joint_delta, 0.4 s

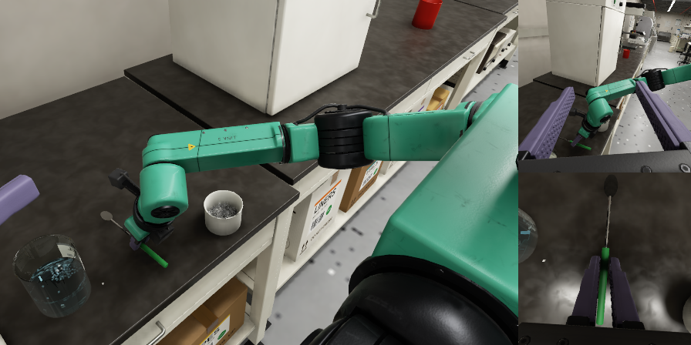R joints 60 -1 -73 55 -145 69 54, 536 82 44, 44 3 -90, 7 -100 1, 12. L joints -5 50 40 100 -45 90 -46, 369 276 447, 36 -93 -7, -91 -37 20, 80. Torso joints 926. Camera 97 289 651, 46 -58 -67, -74 -67 8

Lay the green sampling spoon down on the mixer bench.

R491486470450508447506488 L501500500500501500501500
